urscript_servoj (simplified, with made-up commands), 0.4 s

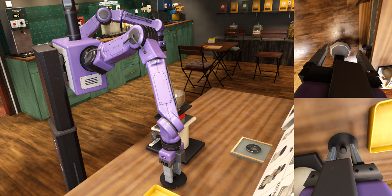R joints 143 54 -68 90 43 -39 -25, 129 -701 26, 0 0 -100, -94 -34 0, 44. L joints 130 -7 29 64 5 -82 55, 586 35 254, 0 0 -100, 0 -100 0, 94. Torso joints 773. Base. Camera -288 -1295 633, 46 81 -38, 85 -52 -8
right: servoj([2.5018, 0.9493, -1.1806, 1.5733, 0.7571, -0.6852, -0.4359])
right: rq_move(135)
left: servoj([2.2740, -0.1281, 0.5034, 1.1114, 0.0911, -1.4369, 0.9572])
left: rq_move(0)
set_torso([0.773])
set_base([0.000, 0.000, 0.0000])

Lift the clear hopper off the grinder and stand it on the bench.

right: servoj([2.6023, 0.7073, -1.3014, 1.7336, 0.7867, -0.8041, -0.3859])
right: rq_move(143)
left: servoj([2.2739, -0.1273, 0.5033, 1.1119, 0.0909, -1.4364, 0.9565])
set_base([0.000, 0.000, 0.0002])
